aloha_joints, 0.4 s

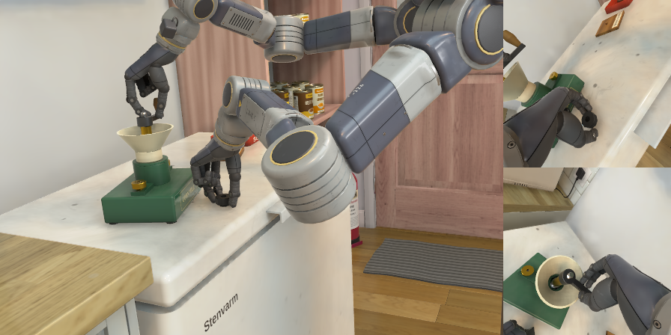R joints 8 88 -69 69 46 -90 50, 625 -21 1035, 1 -9 -100, 100 2 0, 11, tips 15 32 124, 23 58 125, 6 58 125, -10 43 56, -22 41 51. L joints 35 61 -86 101 47 -65 24, 483 20 867, 0 0 -100, -76 65 0, 36, tips 15 -21 125, 23 -72 125, 6 -72 125, -10 -40 66, -21 -39 60. Torso joints 544. Base. Camera 240 1001 1208, 18 -95 -27, -98 -16 -8
[0.605, 1.068, -1.494, 1.763, 0.827, -1.131, 0.425, 0.37, 0.015, -0.021, 0.125, 0.023, -0.072, 0.125, 0.006, -0.072, 0.125, -0.010, -0.040, 0.066, -0.021, -0.039, 0.060, 0.143, 1.530, -1.205, 1.197, 0.810, -1.567, 0.871, 0.12, 0.015, 0.032, 0.124, 0.023, 0.058, 0.125, 0.006, 0.058, 0.125, -0.010, 0.043, 0.056, -0.022, 0.041, 0.051, 0.544, 0.000, 0.000, 0.000]

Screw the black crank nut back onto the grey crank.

[0.605, 1.069, -1.494, 1.762, 0.828, -1.131, 0.424, 0.24, 0.015, -0.026, 0.124, 0.023, -0.064, 0.125, 0.006, -0.066, 0.125, -0.010, -0.040, 0.065, -0.021, -0.039, 0.060, 0.142, 1.531, -1.204, 1.195, 0.811, -1.568, 0.869, 0.28, 0.015, 0.025, 0.124, 0.023, 0.067, 0.125, 0.006, 0.067, 0.125, -0.010, 0.040, 0.061, -0.021, 0.039, 0.055, 0.544, 0.000, 0.000, -0.001]
